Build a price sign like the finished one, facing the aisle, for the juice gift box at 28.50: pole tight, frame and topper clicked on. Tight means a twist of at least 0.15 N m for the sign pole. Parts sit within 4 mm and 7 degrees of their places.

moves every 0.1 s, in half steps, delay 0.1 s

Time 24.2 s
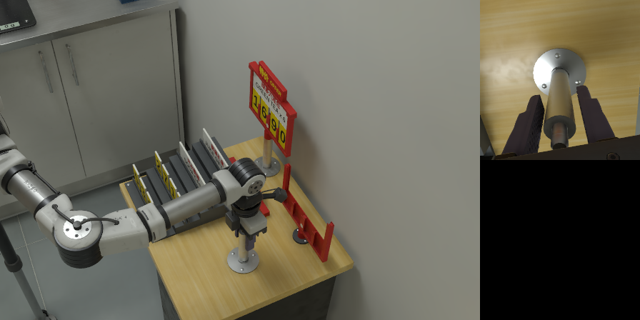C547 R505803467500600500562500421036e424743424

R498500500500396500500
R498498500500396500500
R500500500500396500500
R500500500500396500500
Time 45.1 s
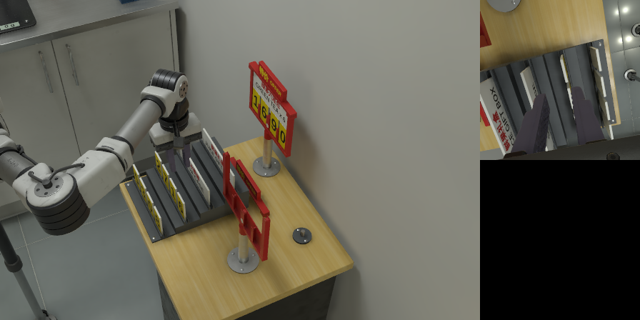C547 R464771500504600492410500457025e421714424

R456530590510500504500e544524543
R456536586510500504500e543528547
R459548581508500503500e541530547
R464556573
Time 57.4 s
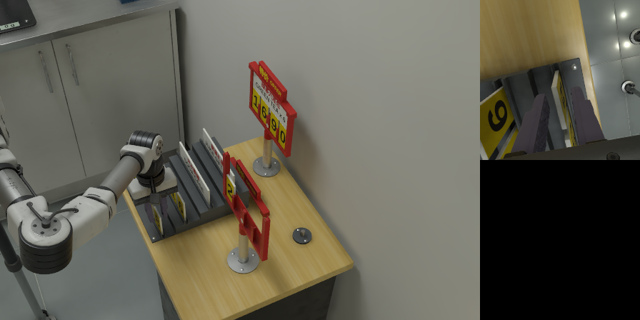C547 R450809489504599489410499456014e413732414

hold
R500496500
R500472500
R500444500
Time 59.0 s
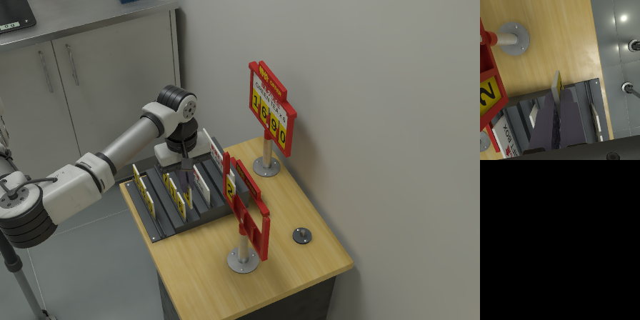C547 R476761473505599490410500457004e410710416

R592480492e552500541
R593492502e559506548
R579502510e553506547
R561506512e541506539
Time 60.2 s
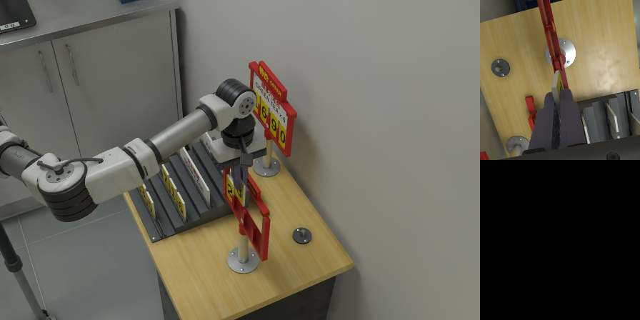C547 R502759473505599489410500457004e425712428

R500528500
R500538500
R500548500
R500544500
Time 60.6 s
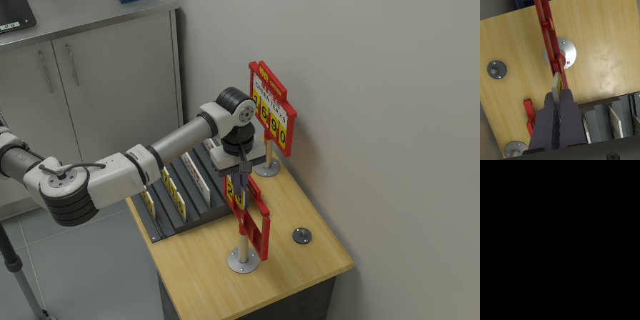C547 R502765473505599489409500458004e425715427

R500530500
R500516500
hold
hold
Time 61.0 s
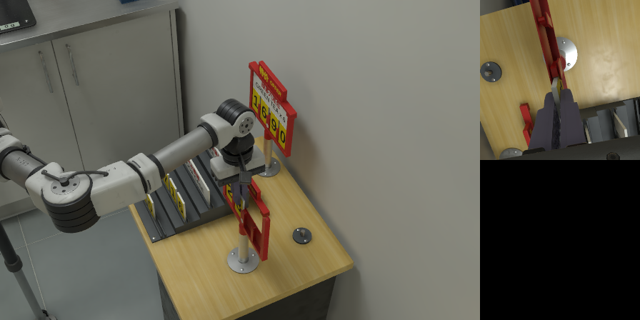C547 R502772473505599489409500457004e425718427

R500504500500500500518
hold
hold
hold
hold
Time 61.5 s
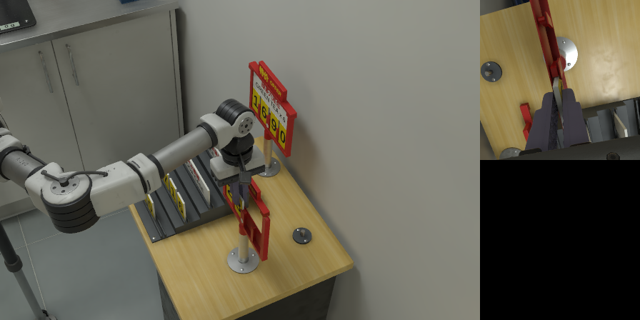C547 R502772473505599489410500457022e425718426

hold
R498484498
R500458500
R486442500500500500503
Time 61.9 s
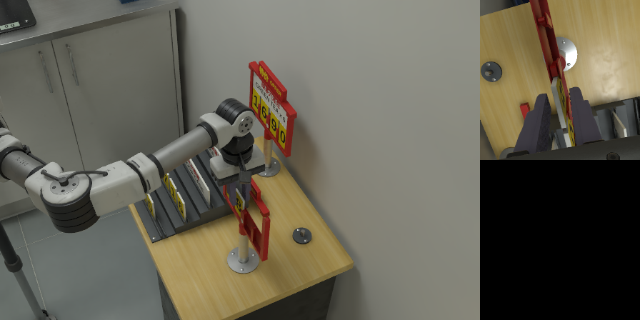C547 R502769473505599489409500458022e425716427

R458442499
R429458499502500502500
R411478502
R405500512502500502500e452502458
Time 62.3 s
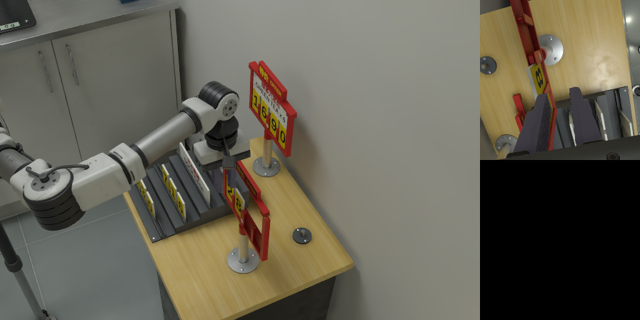C547 R491760473505599489410500457024e419711423

R406516530504500503500
R415526550
R427534564504500503500
R434538571506498503500
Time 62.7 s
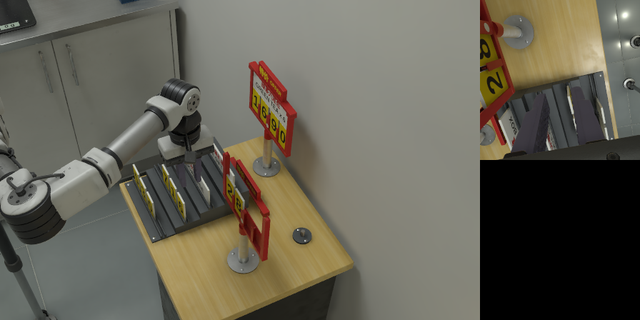C547 R470764482504600491410500457025e411712416

R436540573505498505500
R436540573505500505500
R438540573506500503500
R438540571506498503500
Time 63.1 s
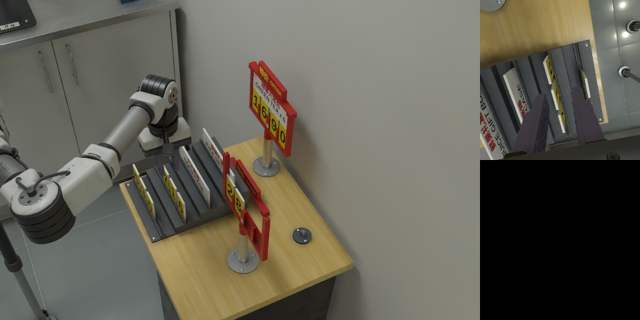C547 R458772496502600494410499457025e414714418

R438540571e536518526
R438542571506500503500e540526530
R441548570506500503500
R446556562
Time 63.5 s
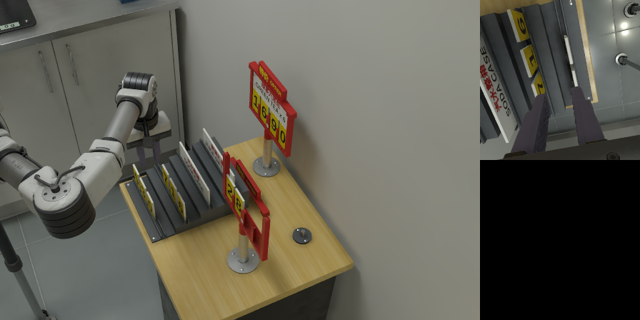C547 R444781512500600498410500456025e422718424

R451564557504498501500
R458564548
R468556536
R481538521
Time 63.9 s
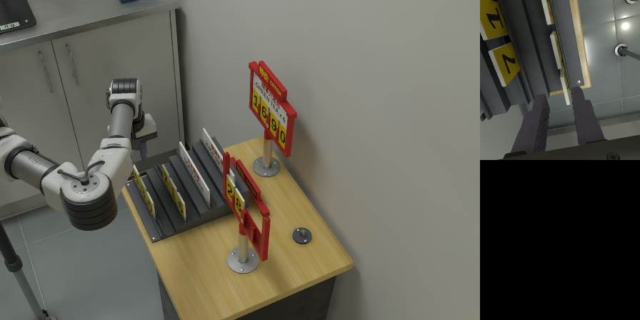C547 R434794523500600500410500455025e431723432

R491516509
hold
hold
R502500500
R502514500
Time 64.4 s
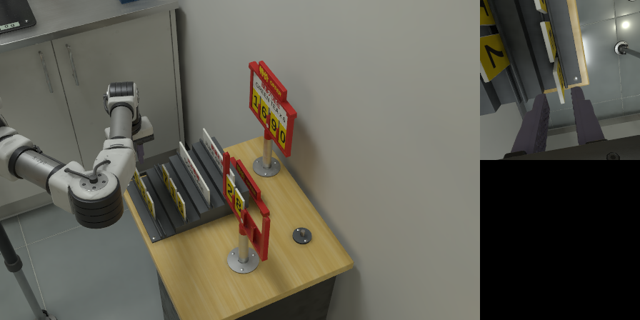C547 R432798525500600500410500456025e433726435

R500536500500500502500
R500548500
R502550500
R500538498
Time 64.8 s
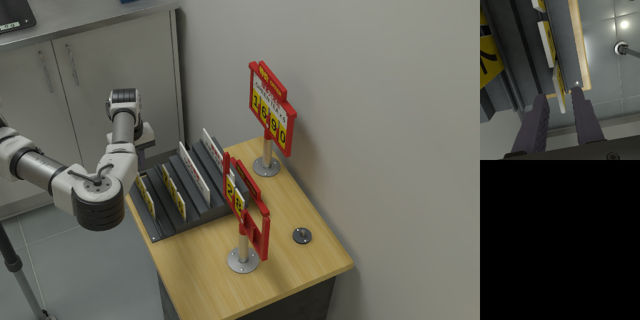C547 R432804525499600500410499455025e434729436

R500518500
R500504500500502500500
hold
R500500498500500500475
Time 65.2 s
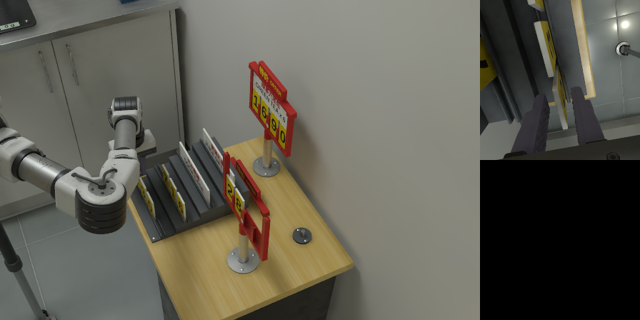C547 R433809525499600500410499456025e435732436

hold
hold
hold
hold
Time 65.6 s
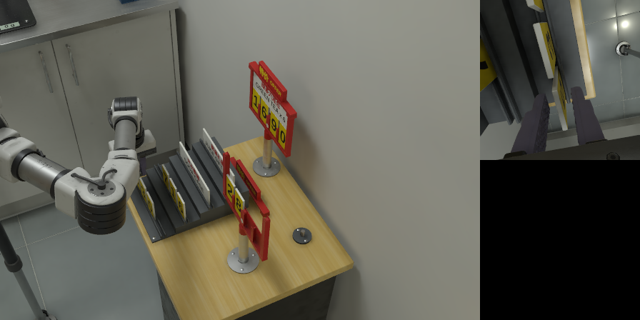C547 R433809525499600500410499456025e434732436

hold
hold
hold
R500482500
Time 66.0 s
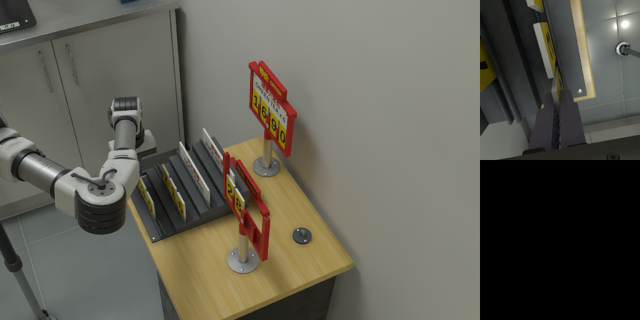C547 R433809525499600500410499456004e434732436

R500452500
R502424500
R502404500e490458488
R510400487
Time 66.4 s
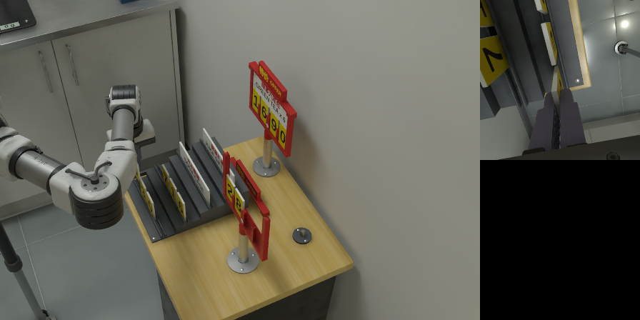C547 R433797525499600500410499456004e434727435

R525408468
R541426446
R555450430
R563466421
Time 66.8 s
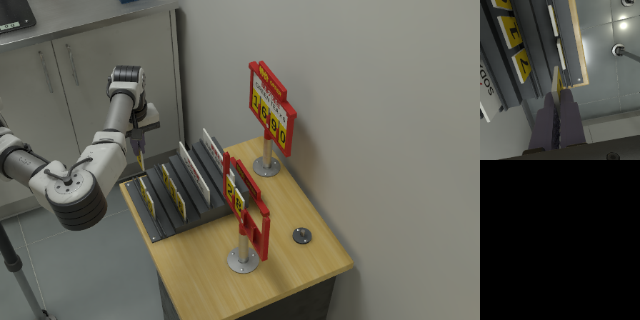C547 R439779516499600500410499456004e427718428

R566470417500502500500e449504452
R564470417e454508458
R564470417
R564470417
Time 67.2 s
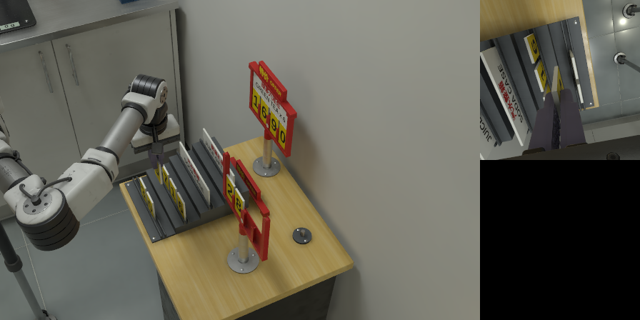C547 R455771496499600501410499457004e413719416

R564470417
R564470417
R563470419
R563470419498502498500
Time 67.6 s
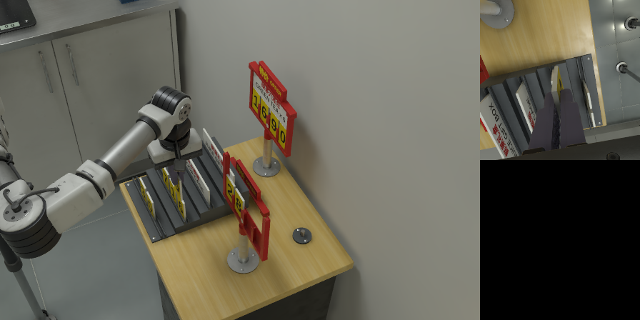C547 R467766481499600501410499457004e409718413

R565470419
R571472424
R581476436e527500518
R592484456
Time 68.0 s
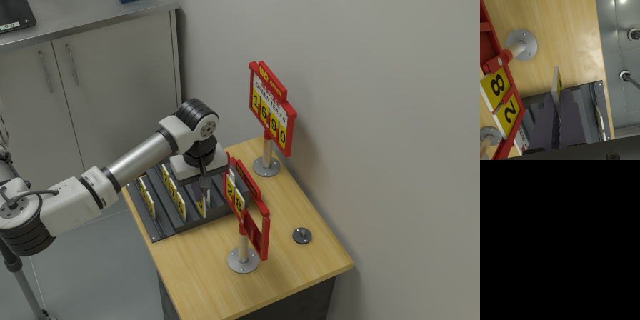C547 R482759464500600500410500457004e408716413

R602494481
R597502499
R579506510
R553504510
